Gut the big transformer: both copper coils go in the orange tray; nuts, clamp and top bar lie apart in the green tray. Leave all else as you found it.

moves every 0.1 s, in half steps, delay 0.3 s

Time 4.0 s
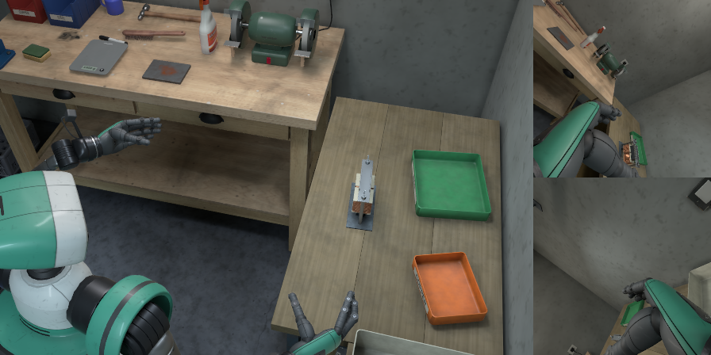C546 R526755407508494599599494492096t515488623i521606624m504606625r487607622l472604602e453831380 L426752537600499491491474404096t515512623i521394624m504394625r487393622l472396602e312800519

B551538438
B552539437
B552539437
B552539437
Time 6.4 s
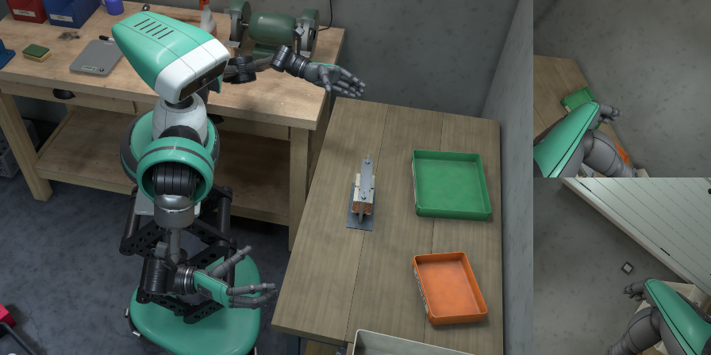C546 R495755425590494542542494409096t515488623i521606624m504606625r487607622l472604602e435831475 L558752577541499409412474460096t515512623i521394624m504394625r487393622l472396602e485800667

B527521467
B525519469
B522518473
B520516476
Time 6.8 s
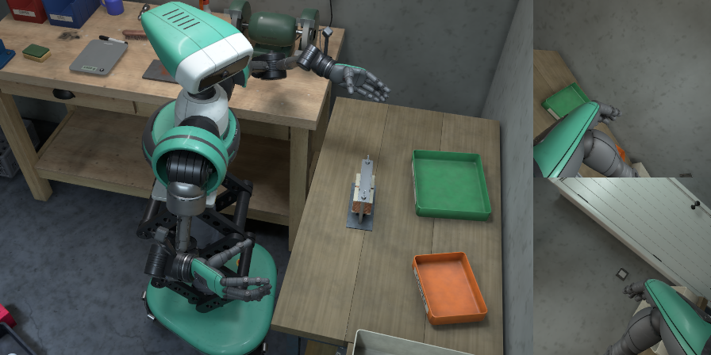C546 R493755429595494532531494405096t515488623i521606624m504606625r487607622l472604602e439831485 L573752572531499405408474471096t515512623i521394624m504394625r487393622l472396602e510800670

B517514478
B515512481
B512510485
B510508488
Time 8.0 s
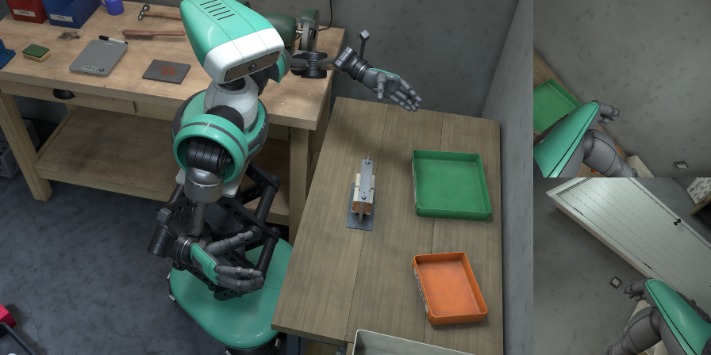C546 R491755433598494519519494402096t515488623i521606624m504606625r487607622l472604602e444831495 L590752565518499402405474483096t515512623i521394624m504394625r487393622l472396602e537800670

E504502
E523513
E554530
E587548
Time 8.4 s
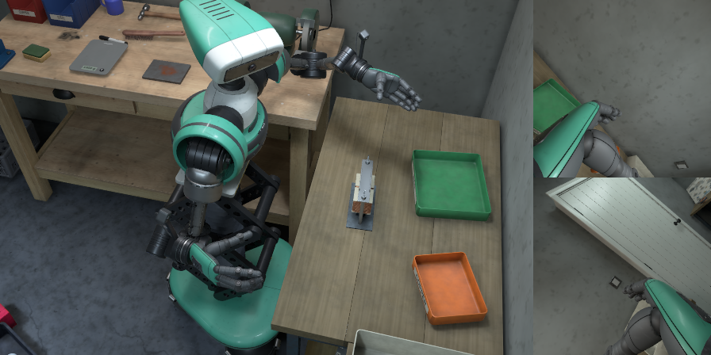C546 R491755433598494519519494402096t515488623i521606624m504606625r487607622l472604602e444831495 L590752565518499402405474483096t515512623i521394624m504394625r487393622l472396602e537800670

E609560
E613562
E597553
E564536
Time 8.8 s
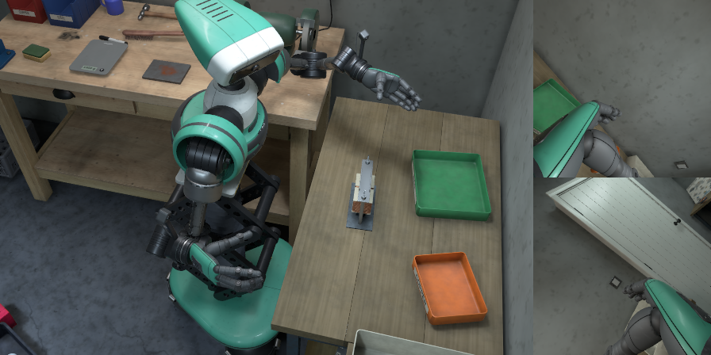C546 R491755433598494519519494402096t515488623i521606624m504606625r487607622l472604602e444831495 L589752565518499402405474483096t515512623i521394624m504394625r487393622l472396602e537800670

hold
hold
hold
hold
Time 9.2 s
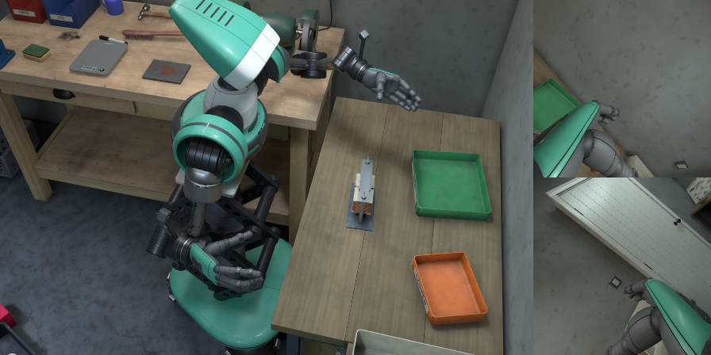C546 R491755433598494519519494402096t515488623i521606624m504606625r487607622l472604602e444831495 L589752565518499402405474483096t515512623i521394624m504394625r487393622l472396602e537800670

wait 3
Li499500500m500504500
Li498500500m500524497r500516501l500505502
Li496500500m501550480r500543492l502529507
Li495500500m502554456r502562465l506558491
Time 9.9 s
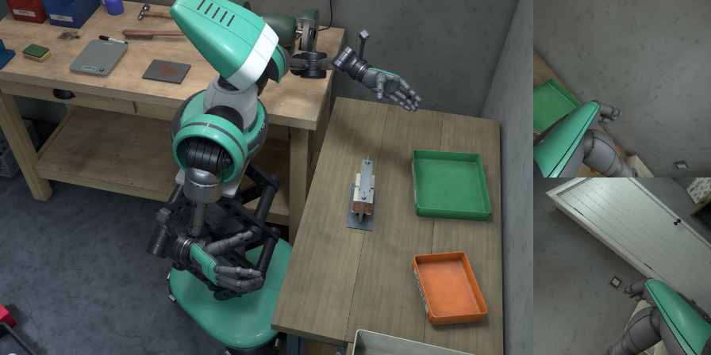C546 R491755433598494519519494402096t515488623i521606624m504606625r487607622l472604602e444831495 L589752565518499402405474483096t515512623i521394624m504395625r487393622l472396602e537800670

Lm502533457r503547448l507558463
Lm501512474l505532455
hold
Lm500501495l500499487
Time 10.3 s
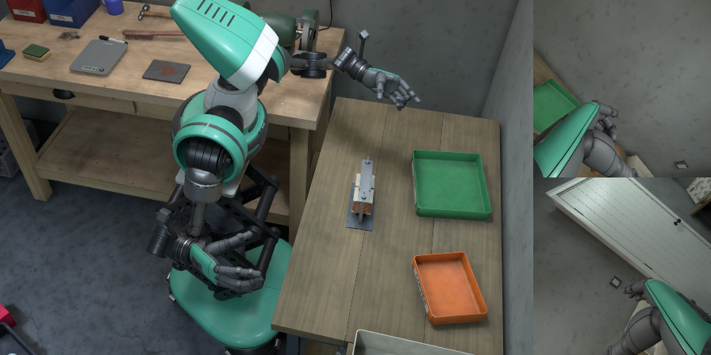C546 R491755433598494519519494402096t515488623i521606624m504606625r487607622l472604602e444831495 L589752565518499402405474483072t515512623i516395624m506454586r489457589l478455593e537800670

Lt500499500i500502500r500499496
L500498500t500493501i500507501r500499496l500500497
L500494500t500488501i500511500
Lt500485501i500508499
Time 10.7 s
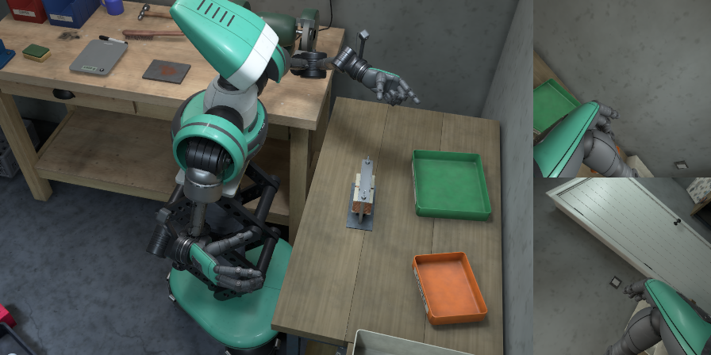C546 R491755433598494519519494402096t515488623i521606624m504606625r487607622l472604602e444831495 L589752565518499402405474483070t515512623i515398625m506456575r490460569l479461561e537800670

Lt500487500
Lt500487500i500507499
Lt500487500i500511500
Lt500488500i500513500
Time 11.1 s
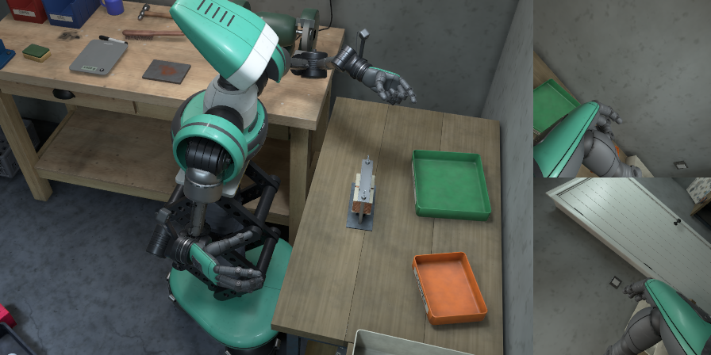C546 R491755433598494519519494402096t515488623i521606624m504606625r487607622l472604602e444831495 L589752565518499402405474483048t515496624i515410625m506456574r490460566l479461560e537800670

Lt500490500i500512500
L497498497498502501500t500491500i500512500
L491498490496506501500t500492500i500511500
L485498483497512503500t500491500i500507500
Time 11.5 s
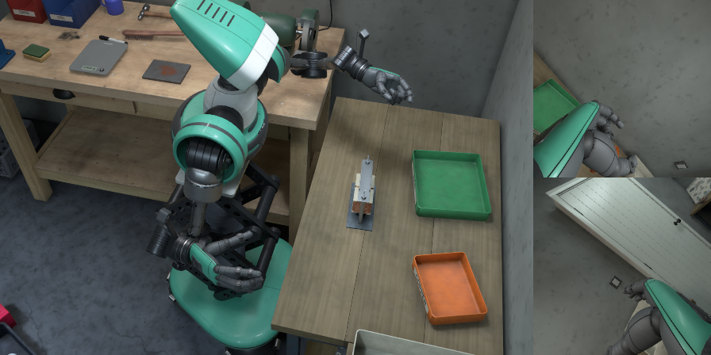C546 R491755433598494519519494402096t515488623i521606624m504606625r487607622l472604602e444831495 L589752565518499402405474483026t515482624i515424625m506456574r490460566l479461560e537800670

L481496476495516504500t500497500i500505500e505496496
L475492470491520505500t500496500i500503500e505496496
L467490466488526508500t500496499i500505499e507498494
L461486463484530511500t502481494i503519494m500500498r500500498l500499498e508500492
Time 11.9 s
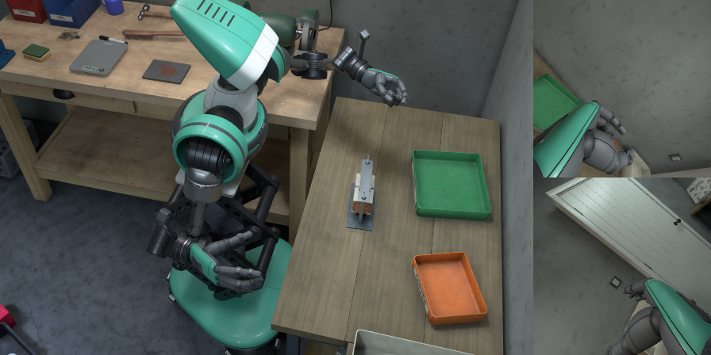C546 R491755433598494519519494402096t515488623i521606624m504606625r487607622l472604602e444831495 L586751561510496401404472491012t515472624i516434625m506456574r490460566l479461560e538800669

L456482462480532512500t500496499i500504499m500501500r499500500l501500500e508500492
L452476462477534513500t501487496i502512496m500500498r500500498l501500498e507498490
L450470464475536513500t499509503i498490503m500500501r500500501l500500501e509498489
L450462468469538517500e511496487
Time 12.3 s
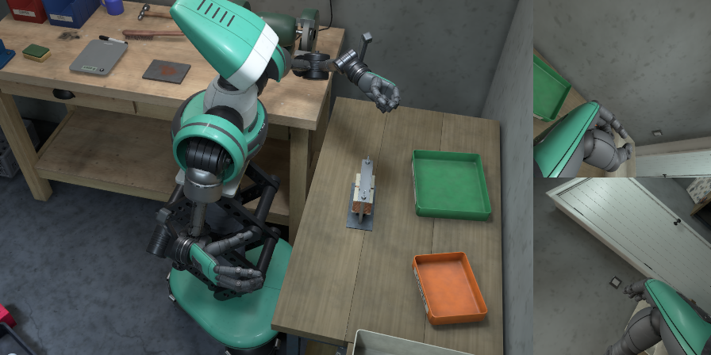C546 R491755433598494519519494402096t515488623i521606624m504606625r487607622l472604602e444831495 L577748553490484402407466515000t516461621i517447622m506456573r490460565l479461559e540800667

L451454474467538522500i498490503e513496486
L455446481463536525500i499496501e514496484
L464442489460534528500e514496484
L476438496455532533500e514496482
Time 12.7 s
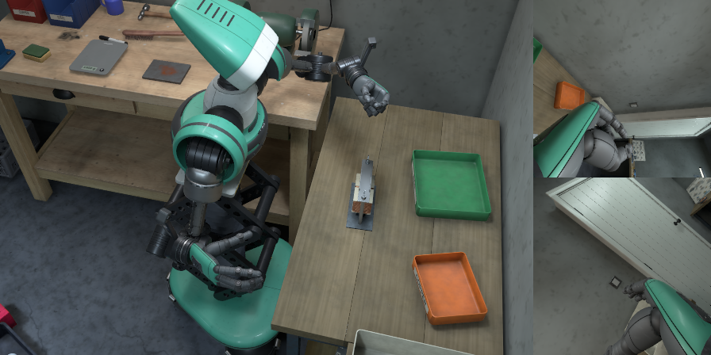C546 R491755433598494519519494402096t515488623i521606624m504606625r487607622l472604602e444831495 L566739546468461414421461547006t515469624i516438625m506456574r490460566l478461560e542799664

L492438502455528538500e515494481
L510440507454524544500e515494479
L532448510456518550500e514494477
L550458509457512556500e516492475
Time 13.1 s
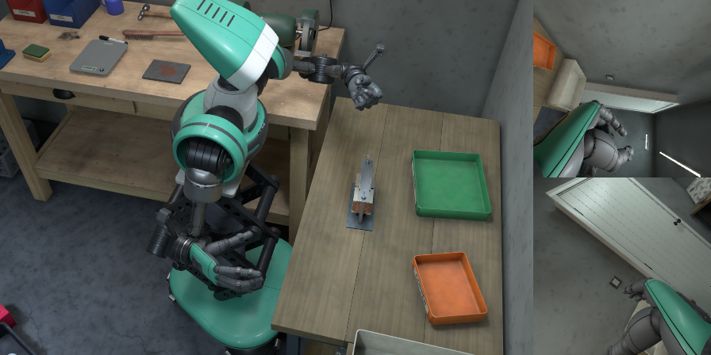C546 R491755433598494519519494402096t515488623i521606624m504606625r487607622l472604602e444831495 L560724546464428440444465575008t515470624i515437626m506456574r490460566l478461560e545798660

L569476508461506561500e516492477
L588498502467500567500e516490477
L598520495474496572500e516486477
L604546487481490574500e518484474
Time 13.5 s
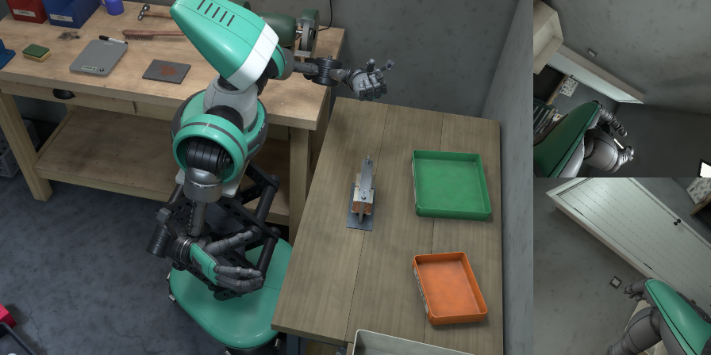C546 R491755433598494519519494402096t515488623i521606624m504606625r487607622l472604602e444831495 L572714549494405470464474590008t515470624i515437626m506456574r490460566l478461560e549796655

L603574481491486577500e516484475
L595602477502482581500
L580626475513480582500
L560646477521480581500
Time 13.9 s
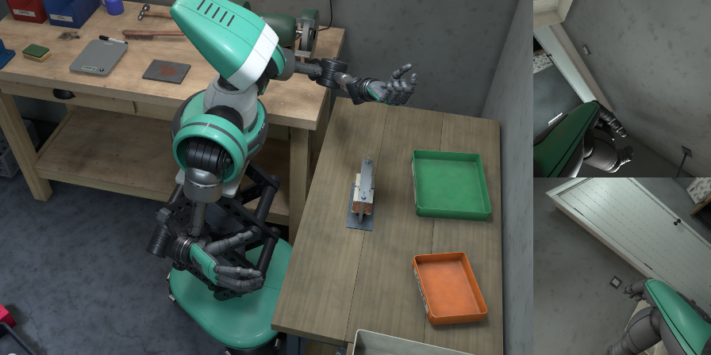C546 R491755433598494519519494402096t515488623i521606624m504606625r487607622l472604602e444831495 L596724548547413486473471592008t515470624i515437626m506456574r490460566l478461560e552794650

L541652484527482580500e514482475
L524632504516486581500e512482484
L512586528492488583500e506488498
L502540543469490583500
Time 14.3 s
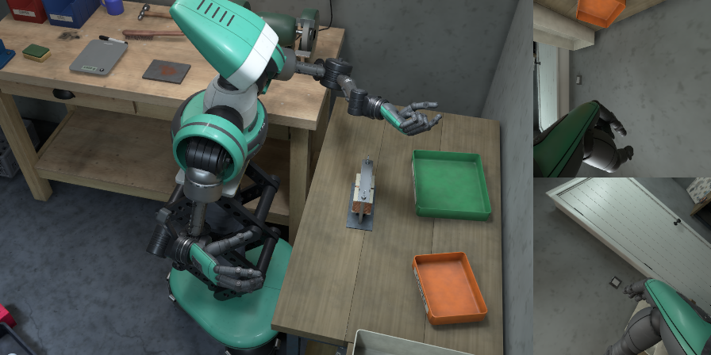C546 R491755433598494519519494402096t515488623i521606624m504606625r487607622l472604602e444831495 L612756543589456488484446583008t515470624i515437626m506456574r490460566l478461560e555791644

L491512548457492583500
L478502546454494579500
L465494539457494576500
L456486535460498573500e496496516
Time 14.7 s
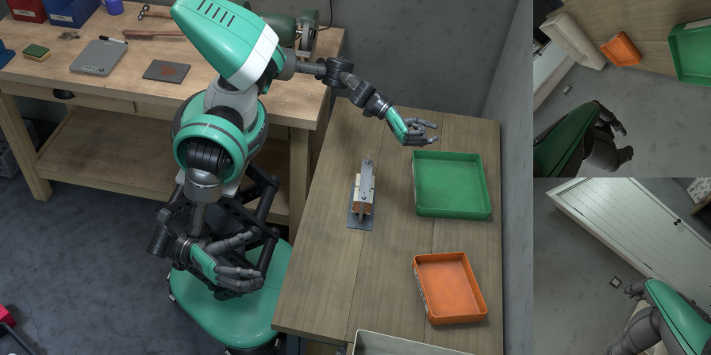C546 R491755433598494519519494402096t515488623i521606624m504606625r487607622l472604602e444831495 L613770551599513496509459591008t515470624i515437626m506456574r490460566l478461560e555789646

L449478533465500568500e495496520
L445478532470504563500e495498518
L445498526481510559500e494502516
L452530515496516553500e496500514
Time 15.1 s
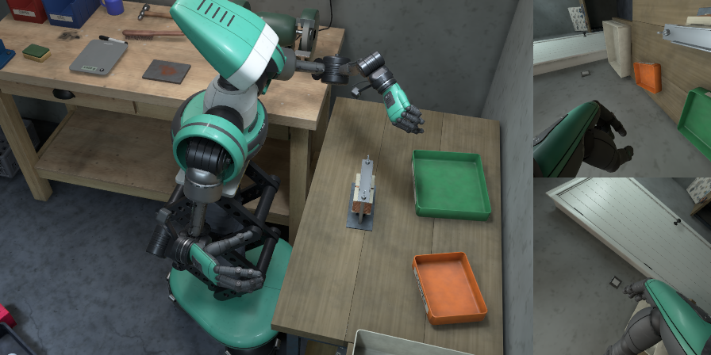C546 R491755433598494519519494402096t515488623i521606624m504606625r487607622l472604602e444831495 L603769559579560487519496598008t515470624i515437626m506456574r490460566l478461560e554790650

L462562506510524549500e496498514
L466578505515528546500e495498512
L469576507514526542500e495500512
L470566511511524539500e497500511
